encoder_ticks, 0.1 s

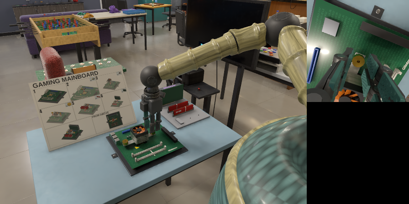R joints 116 35 57 108 -74 -68 -31, 706 -112 81, 0 0 -100, -100 -9 0, 27. Torso joints 601. Base. Camera 15 281 651, 75 -44 -49, -51 -86 -1
3368,2451,2696,3281,1204,1274,1693,27,601,0,0,2048

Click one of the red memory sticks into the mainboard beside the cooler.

3390,2464,2705,3285,1211,1257,1686,27,600,0,0,2048
